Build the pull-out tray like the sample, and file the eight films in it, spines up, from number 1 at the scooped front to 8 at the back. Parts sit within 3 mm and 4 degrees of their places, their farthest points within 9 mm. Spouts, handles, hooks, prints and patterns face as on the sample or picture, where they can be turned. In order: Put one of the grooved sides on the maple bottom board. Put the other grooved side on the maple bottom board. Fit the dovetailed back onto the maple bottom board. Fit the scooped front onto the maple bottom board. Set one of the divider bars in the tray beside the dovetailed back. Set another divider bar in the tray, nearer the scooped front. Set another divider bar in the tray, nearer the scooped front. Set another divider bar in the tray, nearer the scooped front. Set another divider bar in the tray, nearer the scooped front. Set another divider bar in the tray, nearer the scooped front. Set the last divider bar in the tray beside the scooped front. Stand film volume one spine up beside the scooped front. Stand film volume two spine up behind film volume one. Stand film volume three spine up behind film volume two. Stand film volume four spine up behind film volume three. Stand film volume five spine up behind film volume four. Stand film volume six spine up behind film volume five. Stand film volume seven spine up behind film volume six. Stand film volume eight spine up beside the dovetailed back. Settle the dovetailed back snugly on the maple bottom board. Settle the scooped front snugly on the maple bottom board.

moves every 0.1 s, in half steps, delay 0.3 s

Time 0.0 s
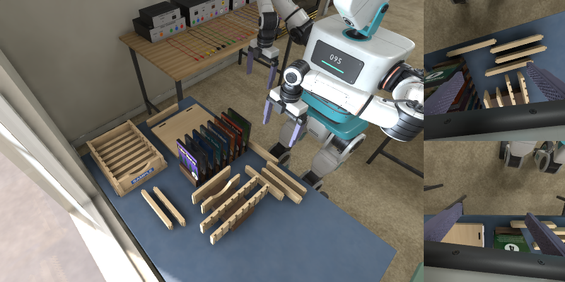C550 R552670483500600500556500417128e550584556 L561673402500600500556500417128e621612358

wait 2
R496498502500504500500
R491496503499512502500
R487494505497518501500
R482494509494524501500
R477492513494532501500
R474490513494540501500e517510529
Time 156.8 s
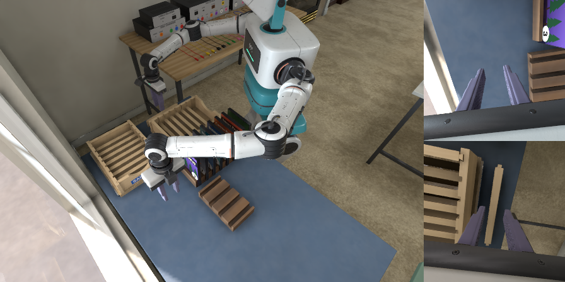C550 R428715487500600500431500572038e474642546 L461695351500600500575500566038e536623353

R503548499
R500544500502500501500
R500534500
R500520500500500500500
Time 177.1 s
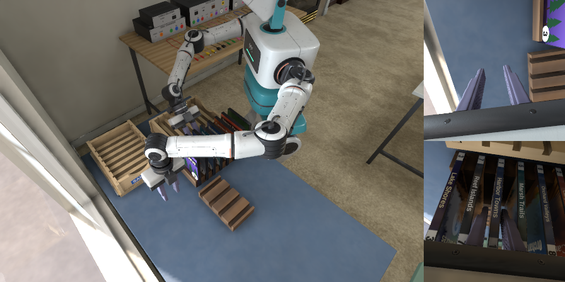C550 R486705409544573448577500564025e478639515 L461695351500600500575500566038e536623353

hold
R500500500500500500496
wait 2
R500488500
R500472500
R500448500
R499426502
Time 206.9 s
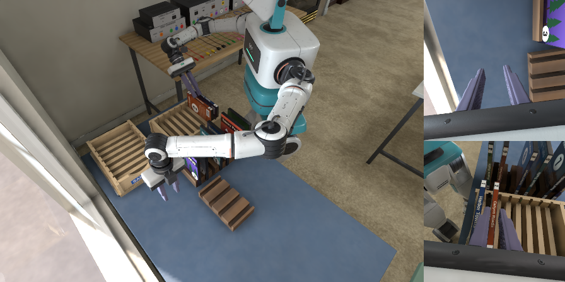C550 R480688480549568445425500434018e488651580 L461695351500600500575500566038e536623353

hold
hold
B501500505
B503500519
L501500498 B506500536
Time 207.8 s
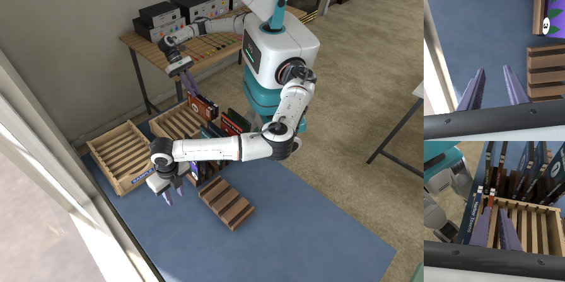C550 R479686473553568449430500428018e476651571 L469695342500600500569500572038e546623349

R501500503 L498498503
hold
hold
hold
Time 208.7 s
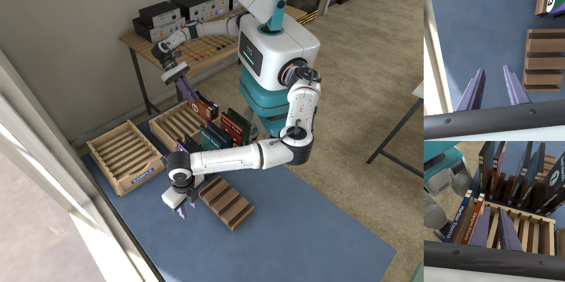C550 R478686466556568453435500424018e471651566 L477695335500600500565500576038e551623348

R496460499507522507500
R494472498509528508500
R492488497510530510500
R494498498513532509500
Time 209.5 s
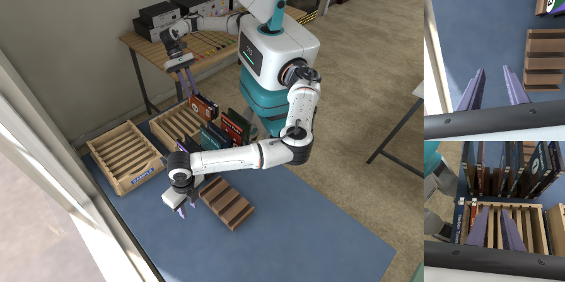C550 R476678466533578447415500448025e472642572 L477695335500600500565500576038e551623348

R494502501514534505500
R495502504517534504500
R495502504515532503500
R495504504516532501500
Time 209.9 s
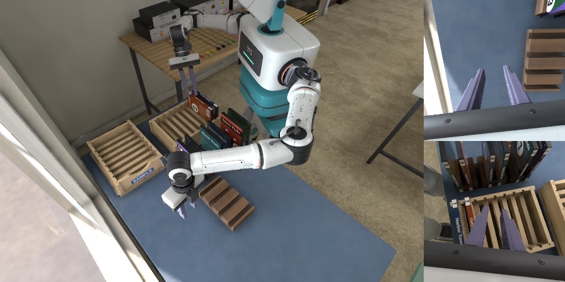C550 R474679466515585450404500471025e471638572 L477695335500600500565500576038e551623348

R495502504516534501500
R495502504516534501500
R497502505516534499500
R498500503517534497500e484474463
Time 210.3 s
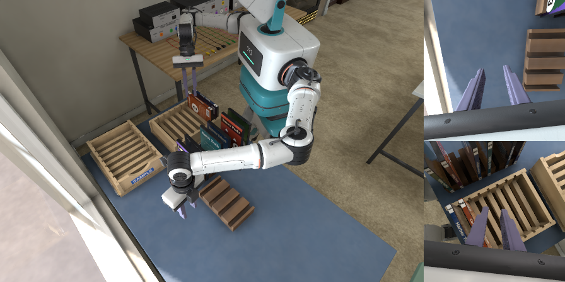C550 R473679467502591459400500496025e468634567 L477695335500600500565500576038e551623348

R496502502517534497500
R496502499515532496500
R497502498513532495500
R495500494515534493500
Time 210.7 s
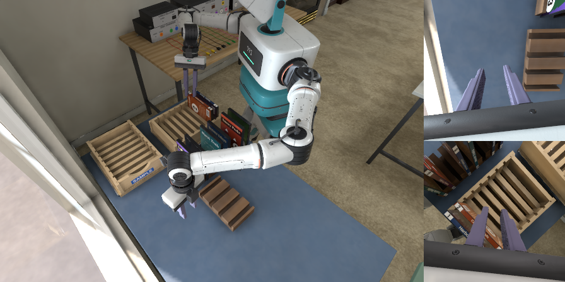C550 R473679467493595471403500522025e465629559 L477695335500600500565500576038e551623348

R495500489515534493500
R494500484515532493500
R494500481513532492500
R491502477511532491500
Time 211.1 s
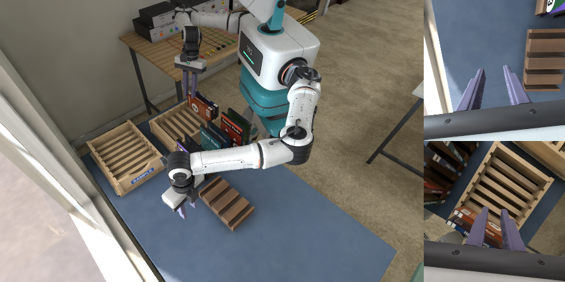C550 R471680466492598484412501547025e463626548 L477695335500600500565500576038e551623348

R491502474511532491500
R489500470512534489500
R488500468511534488500
R489500466508532488500
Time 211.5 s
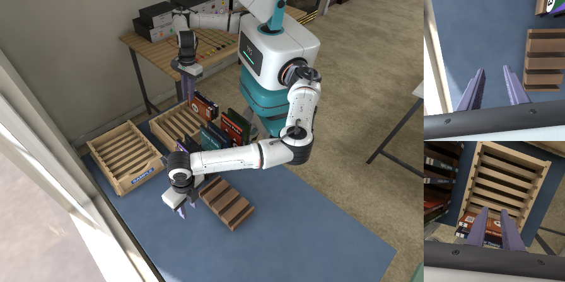C550 R470680462496600495426500567025e462625537 L477695335500600500565500576038e551623348

R491500467508532488500
R489498466508532488500
R491498464506532487500
R490500462505534486500
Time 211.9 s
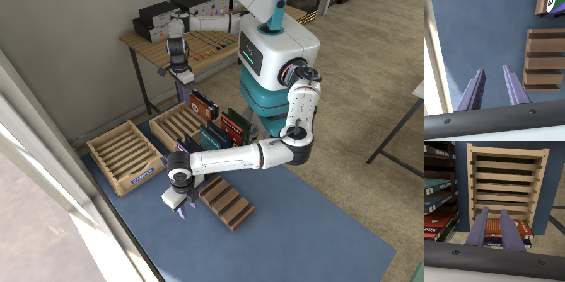C550 R467680455506600504446500584025e462624525 L477695335500600500565500576038e551623348

R492500463505534486500
R491500464505532486500
R490498462503532485500
R490498462500534486500
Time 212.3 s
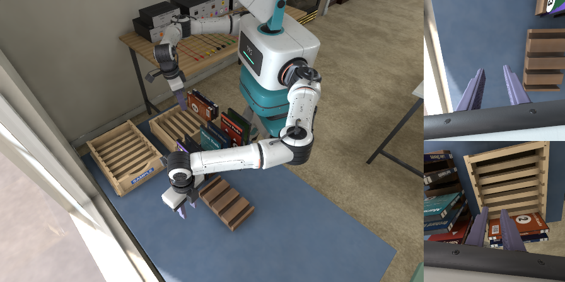C550 R465680447518598506469500595025e464625515 L477695335500600500565500576038e551623348

R490500462500534486500
R489500459500532486500
R489500459499532484500
R489498459497534486500
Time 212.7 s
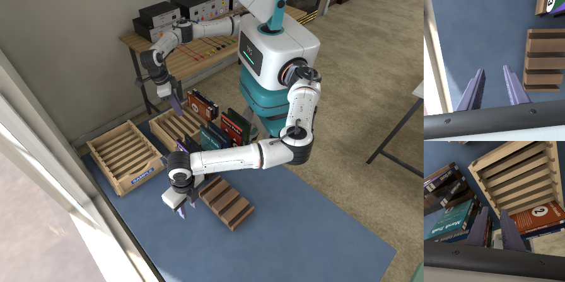C550 R463679438531595502495500600025e467626506 L477695335500600500565500576038e551623348

R488498460496534485500
R488498460496532485500
R488498460495532487500
R490498462494534488500
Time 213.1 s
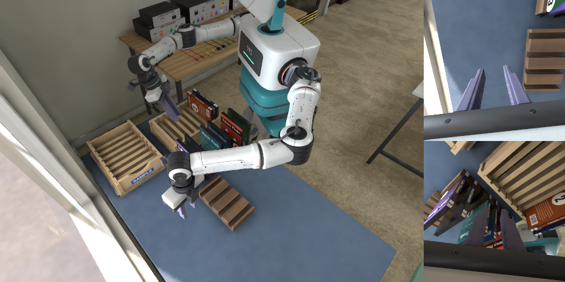C550 R461679429541591492520500598025e471627499 L477695335500600500565500576038e551623348

R489498466493534485500
R490498472493532485500
R492498473492532487500
R494496477491534489500
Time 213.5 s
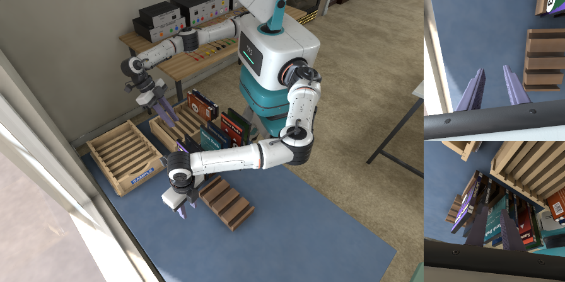C550 R459679421547585477544500590025e472629496 L477695335500600500565500576038e551623348

R495498482488532489500
R495500487490528490500
R497506491493522493500
R499514494495514494500
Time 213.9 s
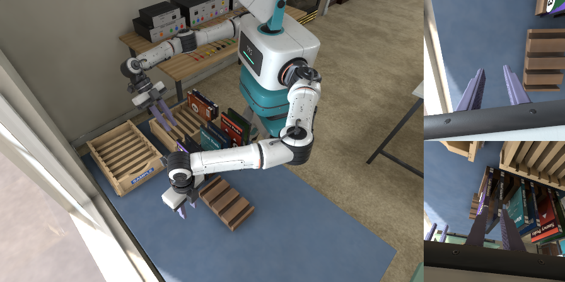C550 R457678415547578459566500576025e468634506 L477695335500600500565500576038e551623348

R499518497
R498514499498502499500
hold
hold
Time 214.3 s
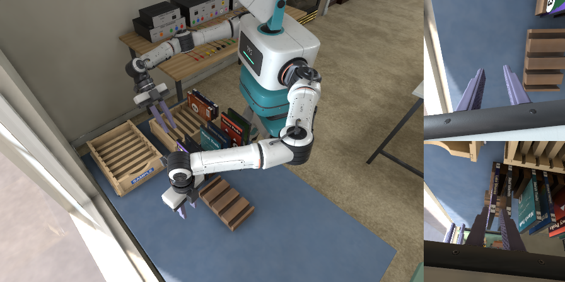C550 R456680413545573449576500565025e466639512 L477695335500600500565500576038e551623348

hold
R506508495
R512518486499500502500
R520532478
R526542469
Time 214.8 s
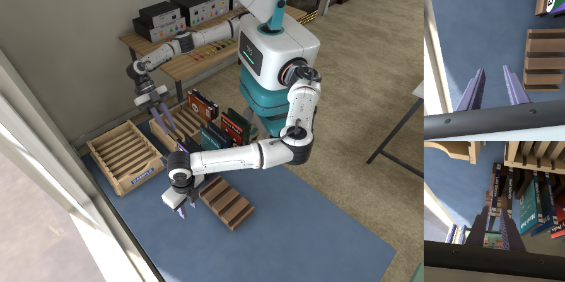C550 R456681413544573448576500565025e466639512 L477695335500600500565500576038e551623348

R529548464
R528548466500502500500
R527544468
R525542471
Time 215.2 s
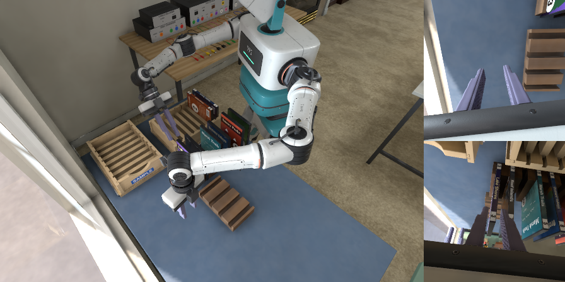C550 R461689408544573448576501565025e468644508 L477695335500600500565500576038e551623348

R522540471
R521536473
R516528480
R512520486
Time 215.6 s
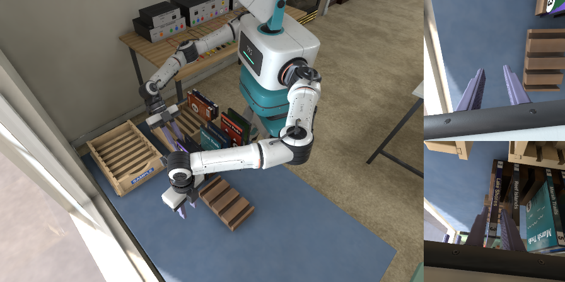C550 R467699401544573448577500564025e471648503 L477695335500600500565500576038e551623348

R507510493
hold
hold
R497500501500500500485
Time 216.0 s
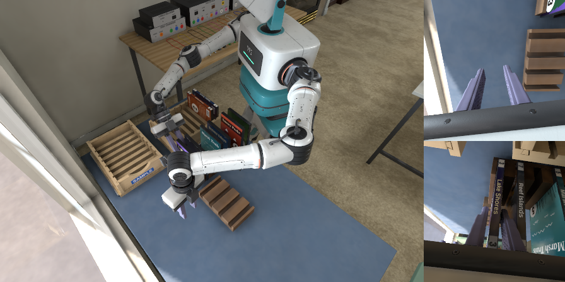C550 R471705396544573448576500564025e474650499 L477695335500600500565500576038e551623348

hold
hold
hold
hold
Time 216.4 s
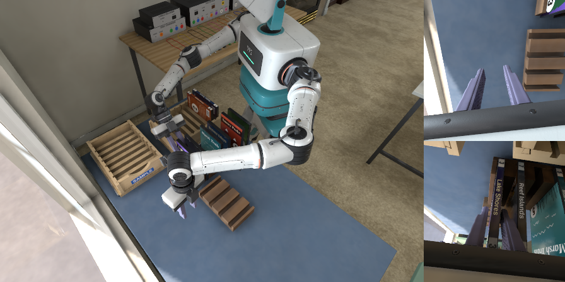C550 R470705396544573448577501564025e474650499 L477695335500600500565500576038e551623348

hold
hold
hold
R500488500
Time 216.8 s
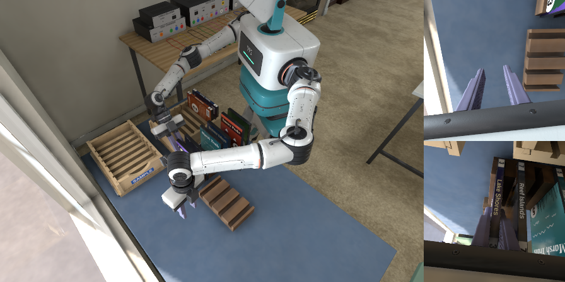C550 R470705396544573448576501564014e474650499 L477695335500600500565500576038e551623348

R500474500
R500448500
R499426502
R494408508
R486400517
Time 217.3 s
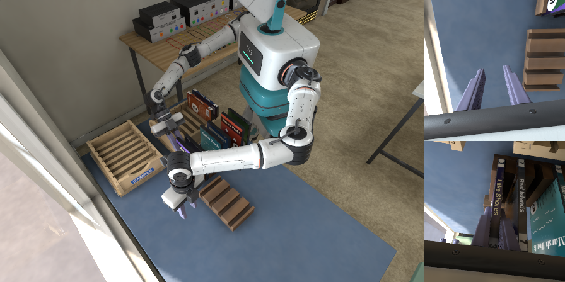C550 R470699396544573448577501564014e472647500 L477695335500600500565500576038e551623348

R473402532
R464410546
R457416553
R453422558
